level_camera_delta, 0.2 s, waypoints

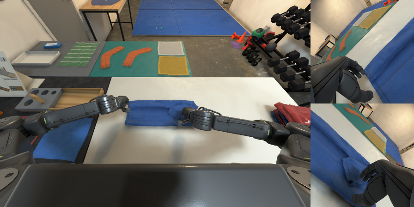R 166 539 252, 0 100 -4, -1 4 100, 40, tips 12 13 104, 18 66 105, 3 66 105, -11 66 102, -23 68 92. L -177 538 325, 0 100 0, -9 0 -100, 40, tips 13 -13 104, 18 -66 106, 3 -66 106, -11 -65 102, -23 -68 92. Base. Head 0 57. Camera 621, 0 84 55, 100 0 0

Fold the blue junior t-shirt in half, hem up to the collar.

R491497508501493500499t500500500i500499500m500499500r500499500l500500500 L500501497500505500499t500499500i500501500m500501500r500500500l501501500 B500500500
